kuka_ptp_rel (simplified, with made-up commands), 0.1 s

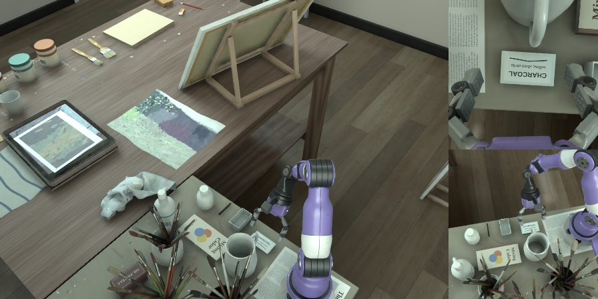R joints 50 22 123 -41 57 64, 193 -63 62, -2 57 -82, 99 11 5, 82. Camera -193 513 1142, 47 -51 -72, -75 -66 -3

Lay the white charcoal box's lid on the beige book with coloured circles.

PTP_REL {A1 0.61, A2 2.34, A3 -1.01, A4 -1.03, A5 -0.04, A6 2.17}
